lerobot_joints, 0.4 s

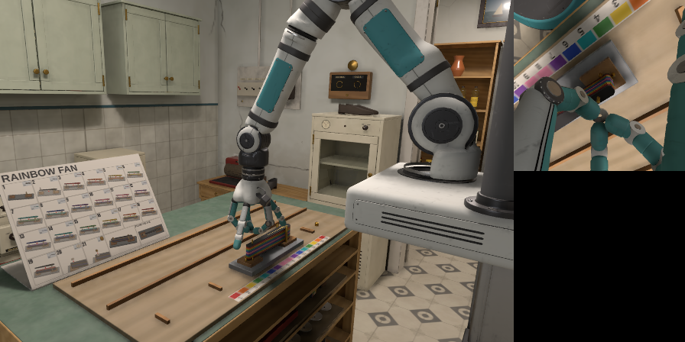R joints -10 30 124 0 25 9, 475 71 111, 0 0 -100, 100 0 0, 11, tips 0 -13 132, 106 -35 135, 8 11 132, -8 11 132, -102 -33 138. Torso joints 820. Base. Camera -70 803 480, 58 -79 -21, -81 -59 2
{"j1.pos": -9.6, "j2.pos": 30.2, "j3.pos": 124.5, "j4.pos": 0.2, "j5.pos": 25.3, "j6.pos": 9.4, "grip.pos": 7, "thumb_x.pos": 0.0, "thumb_y.pos": -13.2, "thumb_z.pos": 132.4, "index_x.pos": 106.4, "index_y.pos": -35.0, "index_z.pos": 134.9, "middle_x.pos": 8.2, "middle_y.pos": 11.2, "middle_z.pos": 132.4, "ring_x.pos": -8.4, "ring_y.pos": 11.4, "ring_z.pos": 132.5, "little_x.pos": -101.7, "little_y.pos": -32.9, "little_z.pos": 138.0, "t1.pos": 819.6, "forward.pos": 0.0, "left.pos": 0.0, "turn_left.pos": 0.0}

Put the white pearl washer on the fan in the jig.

{"j1.pos": -9.8, "j2.pos": 30.5, "j3.pos": 124.7, "j4.pos": -0.9, "j5.pos": 24.6, "j6.pos": 10.6, "grip.pos": 5, "thumb_x.pos": 0.0, "thumb_y.pos": -11.8, "thumb_z.pos": 131.0, "index_x.pos": 106.4, "index_y.pos": -35.1, "index_z.pos": 135.1, "middle_x.pos": 7.8, "middle_y.pos": 10.2, "middle_z.pos": 131.3, "ring_x.pos": -7.6, "ring_y.pos": 10.0, "ring_z.pos": 131.2, "little_x.pos": -101.4, "little_y.pos": -32.9, "little_z.pos": 138.1, "t1.pos": 819.6, "forward.pos": 0.0, "left.pos": 0.1, "turn_left.pos": 0.0}
